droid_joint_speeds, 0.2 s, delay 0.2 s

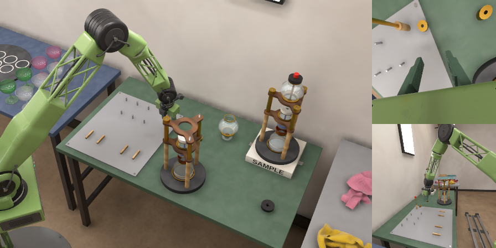R joints -14 44 109 23 19 -38, 835 223 89, 14 16 -98, 53 -85 -7, 51. Torso joints 571. Base. Camera 293 -1223 1556, 29 66 -69, 93 -37 4

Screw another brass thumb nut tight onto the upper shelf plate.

[-0.06, 0.17, -0.26, -0.14, 0.16, -0.53, 0.51, 0.000, 0.000, 0.000, 0.00]
